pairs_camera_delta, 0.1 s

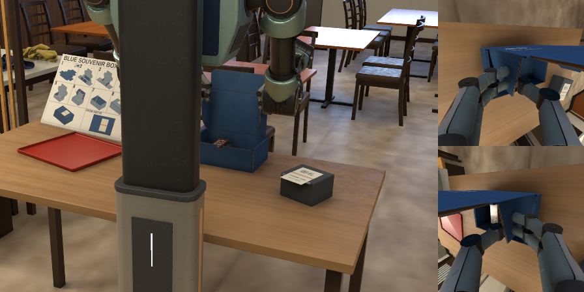R 154 -128 1945, -43 74 52, 83 55 -9, 0, tips 0 -9 146, 12 9 146, -12 8 147. L -51 -165 2023, 43 88 19, 80 -28 -54, 0, tips 0 7 146, 12 -10 146, -12 -9 146. Base. Camera 715, 3 -94 -33

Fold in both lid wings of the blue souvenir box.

R: position x=-12 y=+17 z=-10 rotation rx=+7.5 ry=+1.6 rz=-2.2 grip=+1 thumb thumb_x=+0 thumb_y=+15 thumb_z=-7 index index_x=+0 index_y=-10 index_z=-3 middle middle_x=+0 middle_y=-12 middle_z=-5 | L: position x=-3 y=+21 z=-15 rotation rx=+7.1 ry=+0.8 rz=-3.3 grip=-1 thumb thumb_x=+0 thumb_y=-14 thumb_z=-7 index index_x=+0 index_y=+11 index_z=-3 middle middle_x=+0 middle_y=+11 middle_z=-5 | base forward=+0 left=+0 turn_left=+0.0
